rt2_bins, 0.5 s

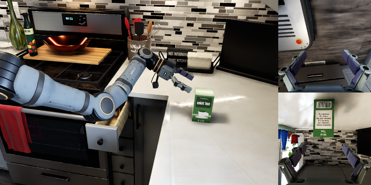R 537 -685 1070, -4 -90 -43, 100 -5 0, 106. L 108 279 449, 10 7 -99, 2 100 8, 106. Camera -395 -664 1527, 86 19 -48, 21 -98 0

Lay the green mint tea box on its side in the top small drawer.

0 127 129 128 128 128 128 0 128 128 128 128 128 128 0
